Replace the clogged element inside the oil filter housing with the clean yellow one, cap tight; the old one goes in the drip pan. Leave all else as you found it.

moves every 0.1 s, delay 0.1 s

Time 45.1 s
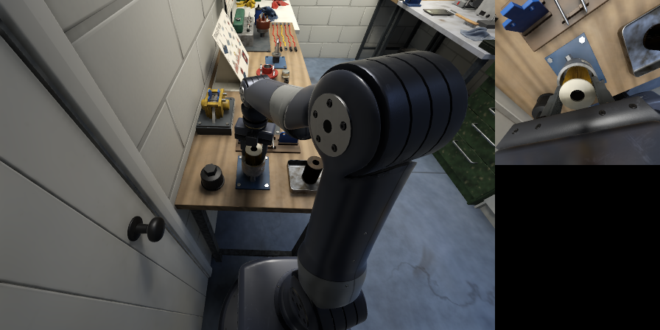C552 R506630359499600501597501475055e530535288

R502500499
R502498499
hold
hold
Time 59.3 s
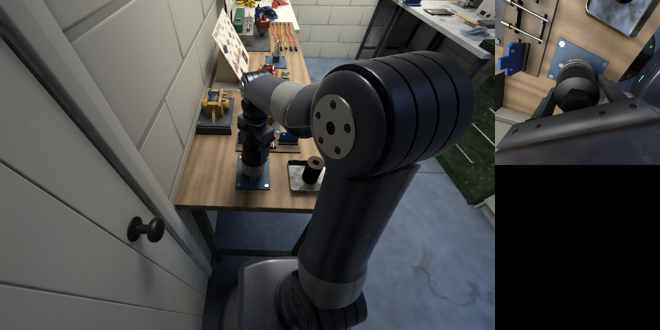C552 R506628358500600500573500431080e530534286

R500500499500442500500
R501500499500445500500
R501499500500466500500
R501499500500487500500
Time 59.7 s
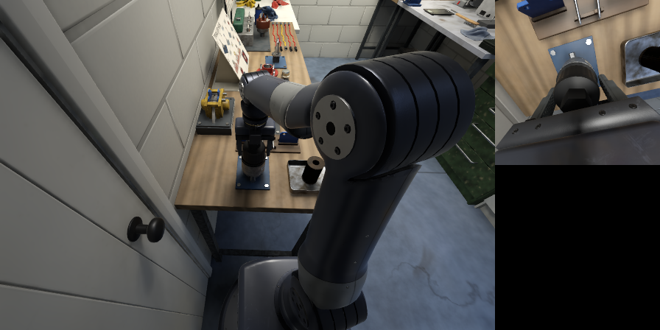C552 R506628358500600500600500506080e530534286

hold
hold
R501500499500504500460
R500500499500510500460
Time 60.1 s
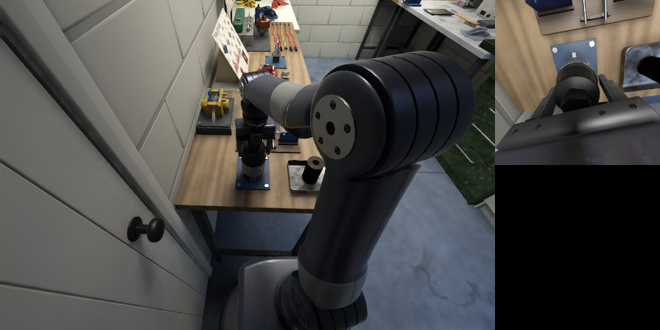C552 R506628358500600500599500510080e530534286

R500500499500529500460
R502499500500549500460
R502499500500558500490
R502499500500559500490
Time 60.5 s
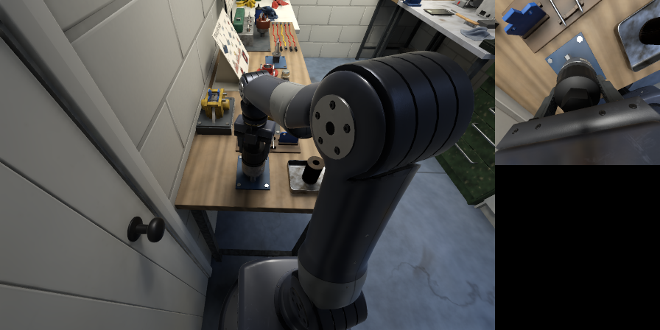C552 R506628358500600500591500459072e530534286

R502499500500559500490
R502499500500560500500
R502499500500561500500
R502499499500559500500
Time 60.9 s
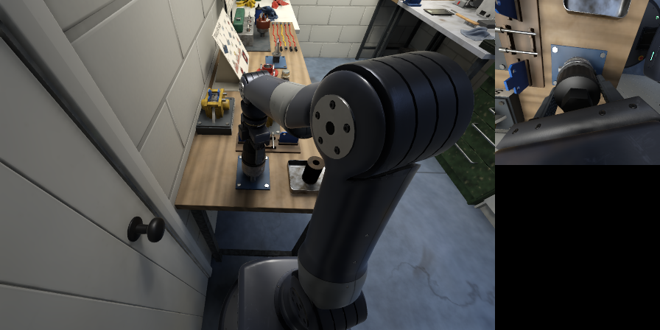C552 R506628358499600500525500403072e530534286

R502499499500559499500
R502499499500560499500
R502499499500559500500
R502499499500559500500
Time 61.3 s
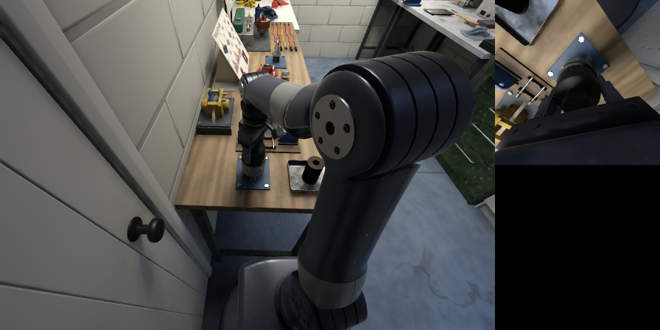C552 R506628358500600500441500419072e530534286

R502499499499560500500
R502499499499560500500
R502499499499560500500
R502499499500559500500
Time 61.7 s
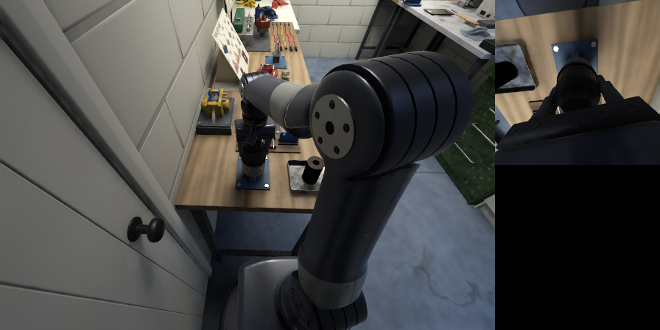C552 R506628358500600500400500495072e530534286

R502499499500560500500
R502499499500559500500
R501499499500559500500
R501499499500559500500
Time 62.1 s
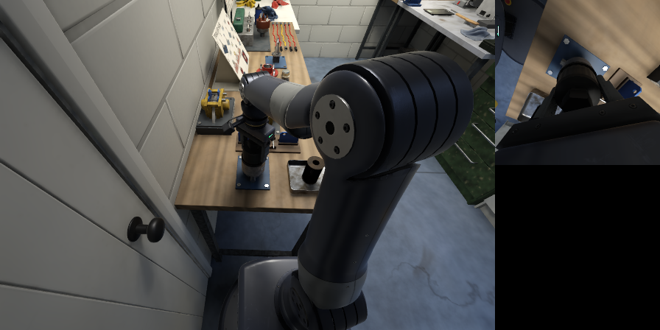C552 R506628358500600500434500575072e530534286

R501499499500559500500
R501499499499559500500
R501499499499559500500
R501499499499560500500
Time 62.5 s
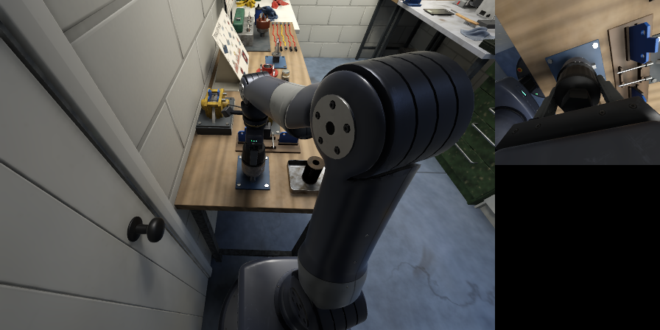C552 R506628358500600500516500599072e530534286

R501499499499560500500
R501499499499555500500
R501499500499534500500
R501499500500512501500
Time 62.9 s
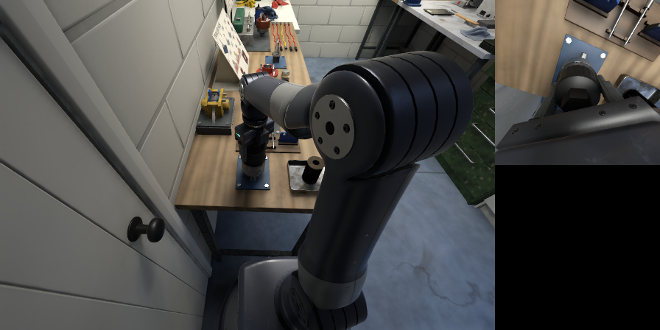C552 R506628358500600500584500555072e530534286

R501499500500502501500
hold
R501499500500499501510
R501499500500497501508
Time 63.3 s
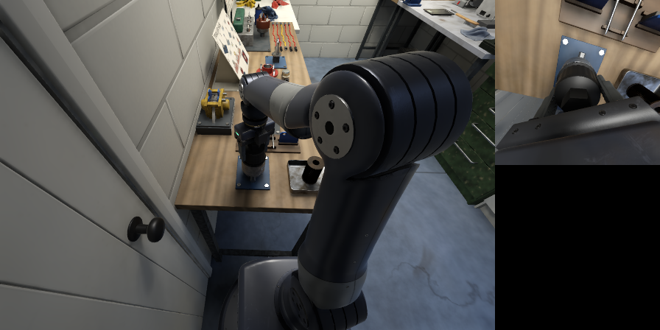C552 R506628358500600500586500551073e530534286

R501499499500491500500
R501499499500471500500
R501500499500451500500
R501500500500442500500
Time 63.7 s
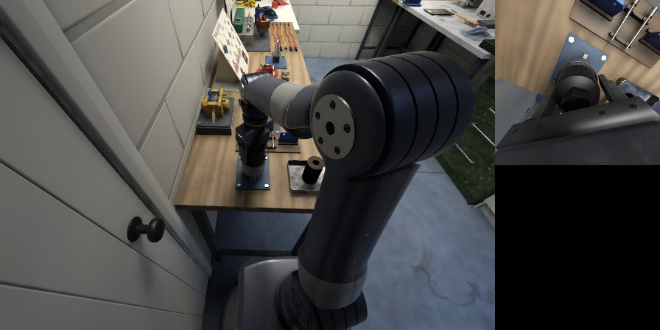C552 R506628358500600500567500574080e530534286

R500500500500441500500
R500499499500440501500
R501499499500441501500
R501499499500441500500
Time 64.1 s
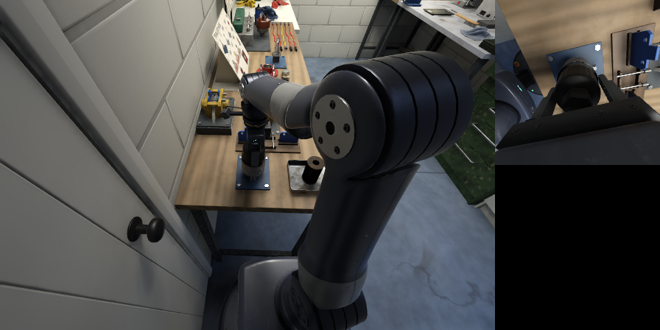C552 R506628358499600500485500599080e530534286

R501500500500440500500
R500500500500441500500
R501500500500442500500
R501499499500441500500
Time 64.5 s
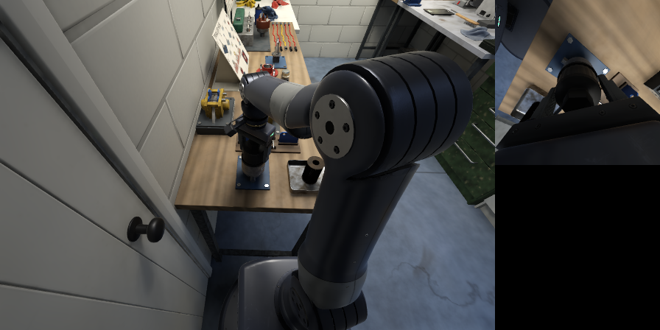C552 R506628358500600500414500550080e530534286

R501499499500440500500
R500499499500440501500
R500500500500442501500
R501500500501442500500
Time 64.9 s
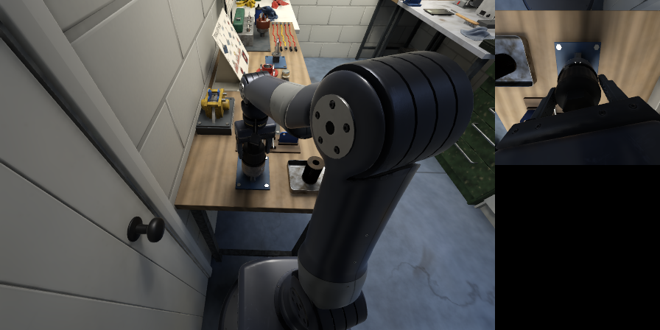C552 R506628358499600500407499464080e530534286

R501500500501440500500
R501499499500440500500
R501499499500440500500
R501499499500440500500
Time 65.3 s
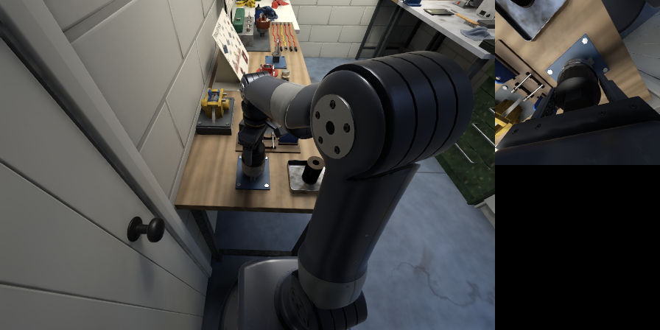C552 R506628358500600500470500405080e530534286

R500500500500441500500
R500500500500442500500
R501499500500442500500
R501499499501441501500
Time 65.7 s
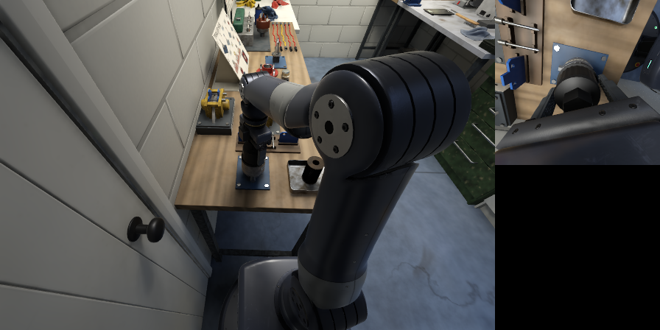C552 R506628358500600500555500416080e530534287

R501500499501441501500
R501500499500441500500
R501499500500445500500
R500499500500465500500
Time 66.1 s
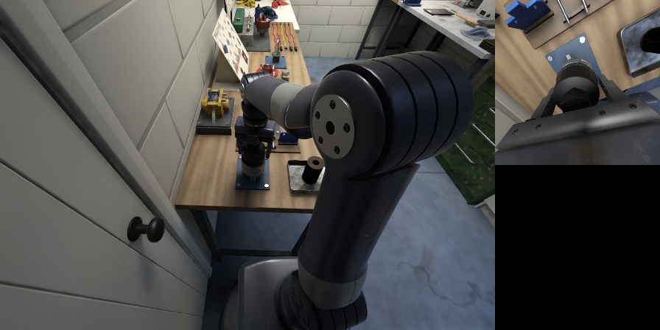C552 R506628358500600500599500489080e530534286

R500499499500487500500
hold
R501500500
R501500500500501500460
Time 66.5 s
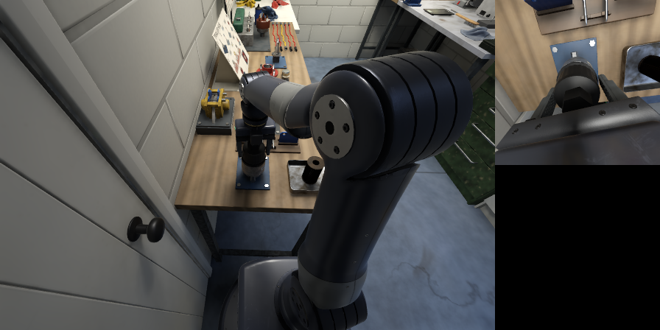C552 R506628358500600500599500510080e530534286

R501500500500503500460
R501499499500509500460
R502499500500529500460
R502500500500549500490
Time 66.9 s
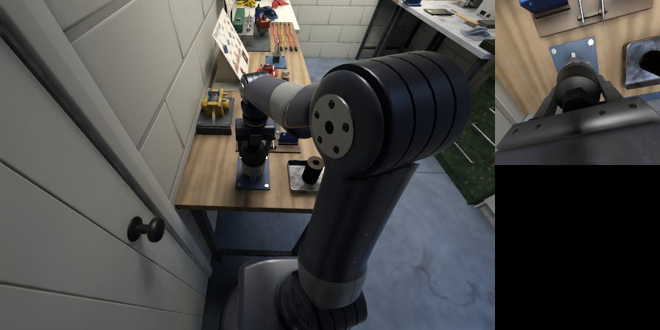C552 R506628358500600500600500499073e530534287

R502500500500558500490
R502500500500560500490
R502500500500560499500
R502500499500560499500
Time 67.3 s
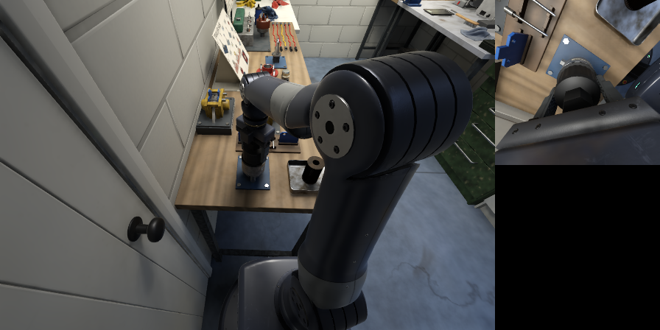C552 R506628358499600500565500424073e530534287

R502500499500561499500
R502500499499560500500
R502500499499560500500
R502500499499560500500
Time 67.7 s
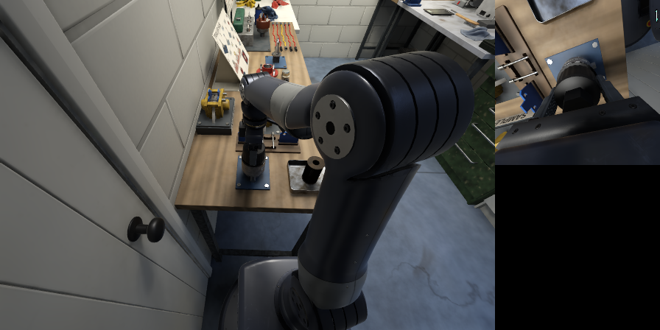C552 R506629358499600501482500402073e530534286

R502500499499560500500
R502500499499560500500
R502500499499560500500
R502500499499560500500
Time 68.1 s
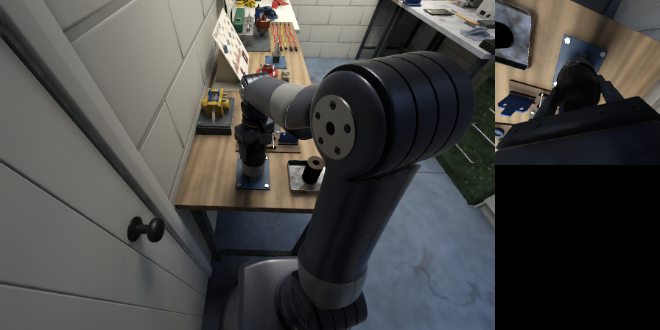C552 R506629358500600501412500453073e530534286

R502500499499560501500
R502500499499560501500
R502500499499559501500
R502500499500560501500
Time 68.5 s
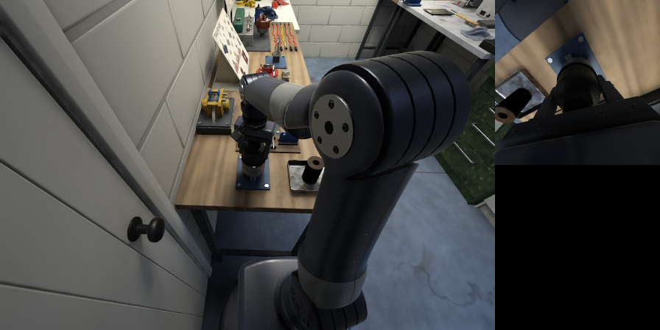C552 R506629358500600500408500539073e530534287

R502500499500560500500
R501500499500560500500
R501500499500560500500
R501500499500559500500
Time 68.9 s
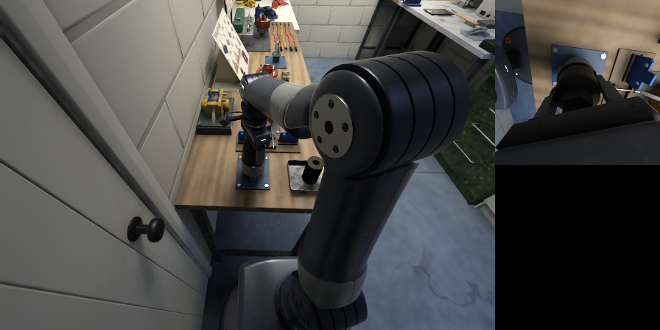C552 R506629358500600500472500596073e530534287

R501501499500560500500
R501501499500559500500
R501501499500559500500
R501501499500555500500
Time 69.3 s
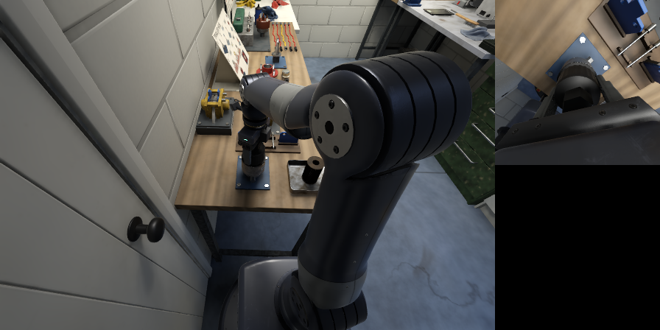C552 R506629358500600500558500581073e530534287

R502501500500534500500
R502500500500513500500
hold
hold
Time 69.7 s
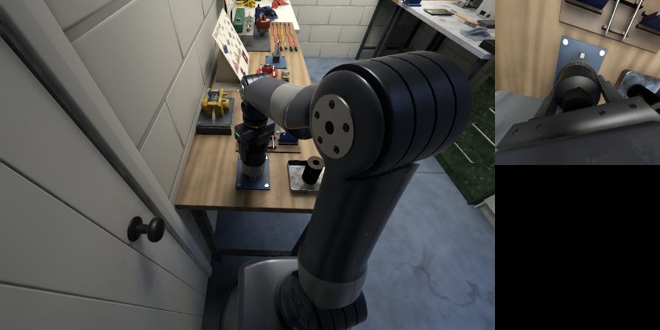C552 R506629358500600500586500551073e530534287

R501500500500500500500
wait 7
R501500500500500500510
R501500500500497500508
R502500499500490500500
R501500499500473500500
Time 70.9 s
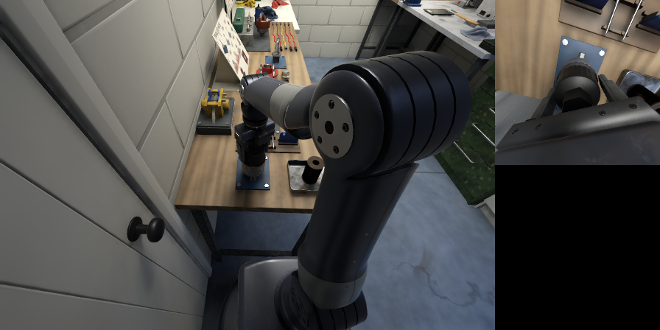C552 R506629358500600500586500552080e530534287

R501499499500456500500
R500499500500449500500
R501499500500447500500
R501500499500446500500
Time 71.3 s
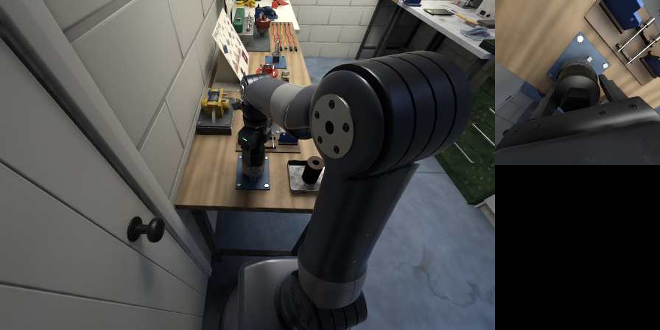C552 R506629358500600500545500589081e530534287

R501500499500446500500
R500500499500446500500
R500499500500447500500
R501499500500447500500
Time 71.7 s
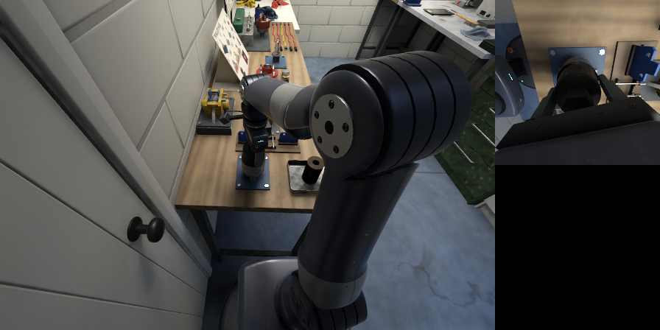C552 R506629358500600500466500594081e530534287

R501500500500450501500
R501500499500469501500
R501500499500489500500
hold
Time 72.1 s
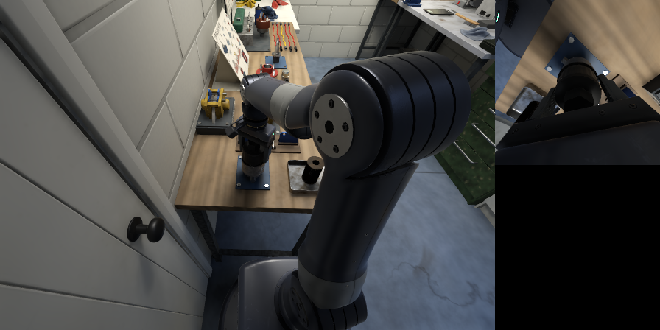C552 R506629358499600500415499553081e530534287

hold
R500499500500501500460
R500499500500501500460
R501499499500500500460
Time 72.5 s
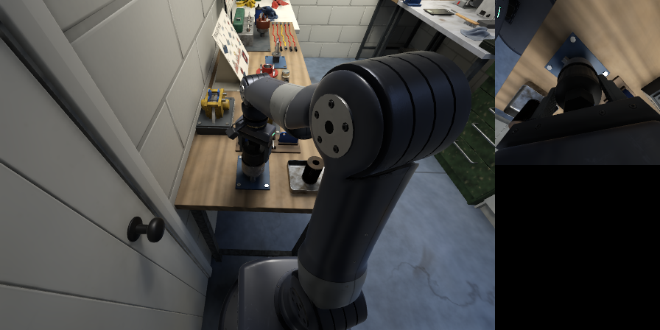C552 R506629358500600500414500552075e530534287

R502499499500500500490
R502499499500503500490
R501499499500519500490
R501499499500535500500
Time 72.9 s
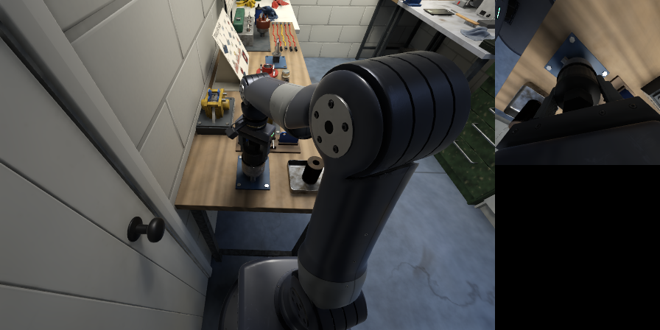C552 R506629358500600500415500553072e530534287

R501499498500543500500
R501499498500544500500
R501499498500544500500
R501499498500544500500
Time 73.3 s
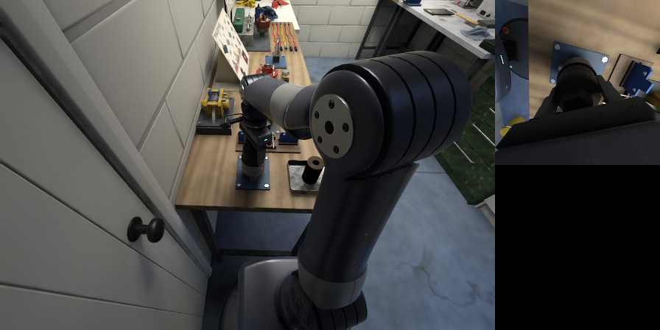C552 R506629358500600500458500591072e530534286

R501499498500540500500
R501499498500534500500
R501499498500528500500
R501499498500522500500
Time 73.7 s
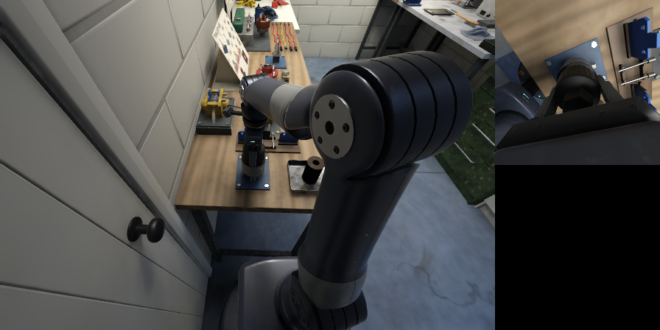C552 R506629358500600501517500599072e530534286

R501499498500516500500
R501499498500512500500
R501499498500509500500
hold
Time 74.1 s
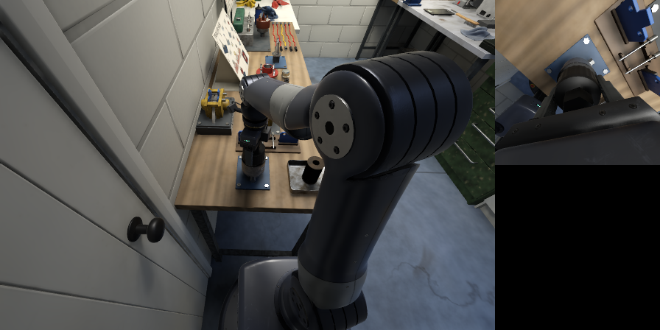C552 R506629358500600501538499592073e530534286

hold
R501499498499503500512
R501498498
hold
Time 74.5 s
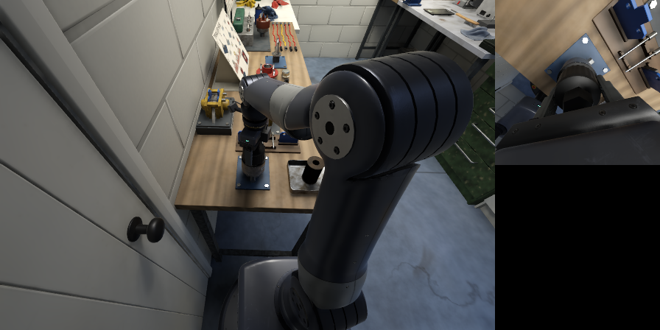C552 R506629358500600500541500591076e530534286

hold
hold
hold
hold
R500493500500500500526
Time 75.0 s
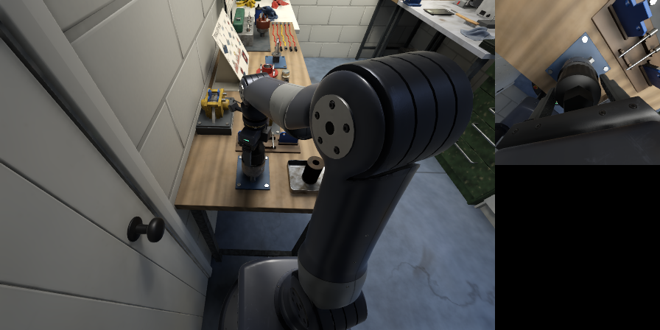C552 R506629358500600500543500590084e530534286

R500484500
R501471500
R501460499
R501456499
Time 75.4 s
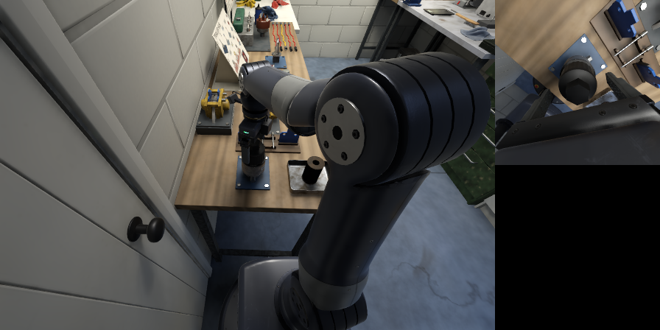C552 R506620358500600500543500590110e531534284

R501458500
R501467500
R501479499
R500490499
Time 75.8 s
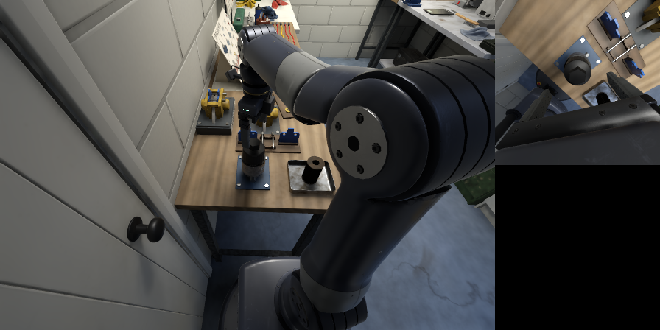C552 R506604358500600500543500590110e532532280

hold
hold
R501500500
hold
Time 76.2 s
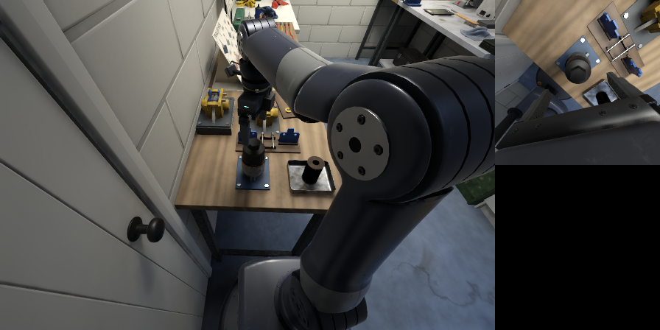C552 R506603358500600500543500590110e532532279

hold
hold
hold
hold
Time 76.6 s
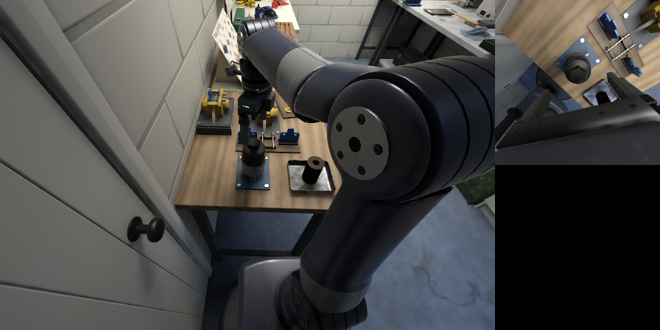C552 R506603358500600500543500590110e532532279

hold
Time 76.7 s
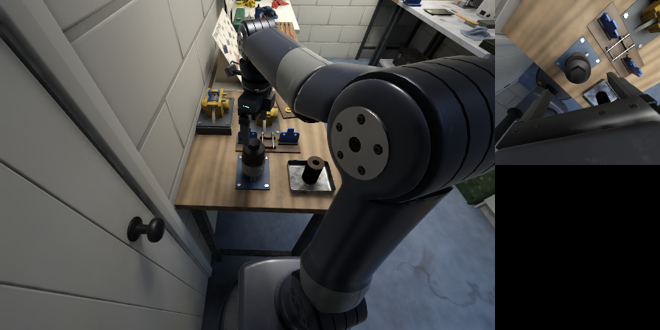C552 R506603358500600500543500590110e532532279

hold
hold
hold
hold
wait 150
done
